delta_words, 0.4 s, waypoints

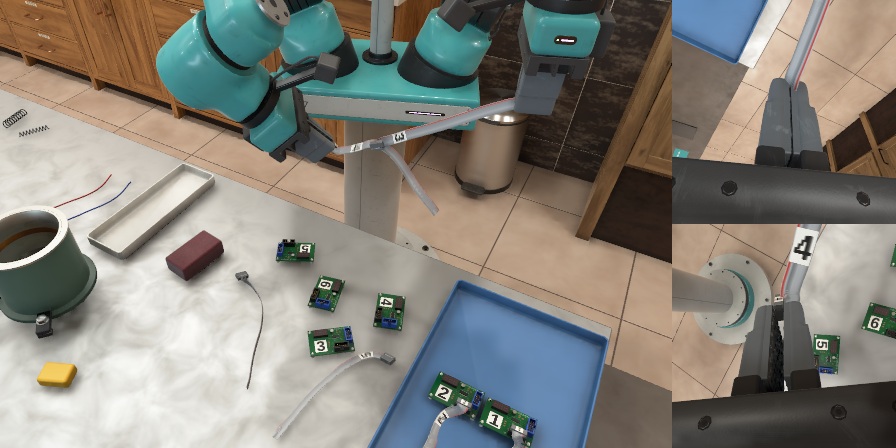R -28 396 576, 64 74 20, 14 15 -98, 5. L 209 278 488, 0 100 1, 18 -1 98, 0. Camera 1395, -1 68 73, 100 1 0

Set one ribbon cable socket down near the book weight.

R left 25 down 54 away 32 tipaway 16 cw 40 tipleft 6 close 5 L left 15 up 1 away 7
